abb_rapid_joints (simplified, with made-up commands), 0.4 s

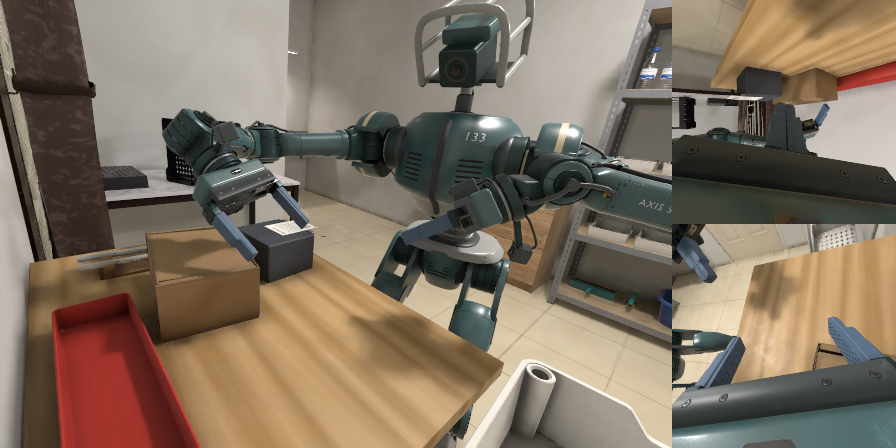R joints 86 34 -78 64 -48 79 -60, 560 -96 127, -13 78 -61, 99 3 -16, 104. L joints 76 59 -72 126 90 -41 -18, 430 62 133, 33 -78 -53, 94 24 23, 0. Torso joints 258. Base. Camera 884 218 296, -80 -52 -31, -57 82 8
T_ROB_R: MoveAbsJ [86.0,34.2,-78.1,64.2,-47.8,78.9,-59.8], v10, fine, tool0;
T_ROB_R: g_MoveTo 103.7;
T_ROB_L: MoveAbsJ [75.8,59.3,-71.6,126.1,90.0,-41.0,-18.3], v10, fine, tool0;
T_ROB_L: g_MoveTo 0.0;
Set_torso [257.7];
Set_base [0.0,0.0,0.0];

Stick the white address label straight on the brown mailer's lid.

T_ROB_R: MoveAbsJ [91.1,41.5,-77.7,64.8,-51.7,79.6,-55.5], v300, fine, tool0;
T_ROB_R: g_MoveTo 62.2;
T_ROB_L: MoveAbsJ [75.9,48.9,-73.2,128.7,68.5,-39.9,-9.4], v200, fine, tool0;
T_ROB_L: g_MoveTo 15.0;
Set_base [0.0,-0.1,0.0];
